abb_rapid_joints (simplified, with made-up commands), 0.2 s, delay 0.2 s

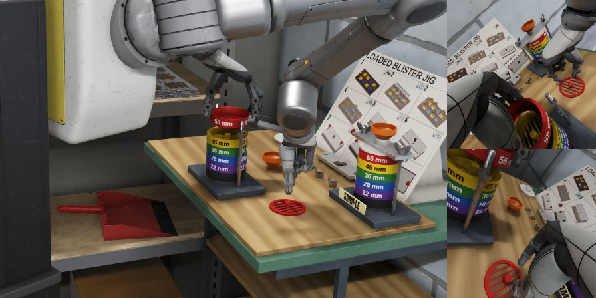R joints 91 48 -116 117 -153 42 -82, 526 -121 70, 0 0 -100, 89 46 0, 14, tips 15 30 134, 16 72 135, 7 46 80, -11 43 71. L joints 44 43 -57 135 35 -83 50, 515 54 184, 0 0 -100, -80 60 0, 87, tips 10 0 134, 25 -101 136, 6 -104 135, -11 -100 131. Torso joints 821. Base. Camera -668 -1012 685, 69 63 -34, 69 -72 6
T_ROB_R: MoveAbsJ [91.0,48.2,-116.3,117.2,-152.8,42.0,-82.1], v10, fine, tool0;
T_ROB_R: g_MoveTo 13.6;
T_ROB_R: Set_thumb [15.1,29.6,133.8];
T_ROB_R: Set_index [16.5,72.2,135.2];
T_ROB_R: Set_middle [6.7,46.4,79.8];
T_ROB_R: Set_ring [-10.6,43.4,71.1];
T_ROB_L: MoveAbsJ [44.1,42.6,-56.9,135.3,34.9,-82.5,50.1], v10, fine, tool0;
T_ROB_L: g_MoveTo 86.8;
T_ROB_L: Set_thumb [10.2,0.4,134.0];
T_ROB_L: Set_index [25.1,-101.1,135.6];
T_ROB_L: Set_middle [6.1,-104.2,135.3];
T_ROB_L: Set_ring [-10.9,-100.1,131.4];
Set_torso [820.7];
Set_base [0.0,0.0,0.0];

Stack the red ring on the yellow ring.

T_ROB_R: MoveAbsJ [90.9,48.2,-116.1,117.2,-152.8,42.1,-82.1], v10, fine, tool0;
T_ROB_R: Set_thumb [15.0,29.7,133.8];
T_ROB_R: Set_index [16.2,72.3,135.1];
T_ROB_R: Set_middle [6.6,46.6,80.1];
T_ROB_R: Set_ring [-10.7,43.0,71.1];
T_ROB_L: MoveAbsJ [42.6,42.3,-57.8,134.3,32.9,-81.1,49.5], v30, fine, tool0;
T_ROB_L: g_MoveTo 71.9;
T_ROB_L: Set_thumb [8.2,-24.7,134.0];
T_ROB_L: Set_index [24.3,-85.5,136.3];
T_ROB_L: Set_middle [6.3,-96.4,135.3];
T_ROB_L: Set_ring [-10.4,-95.9,131.5];
Set_base [-0.1,-0.1,0.0];
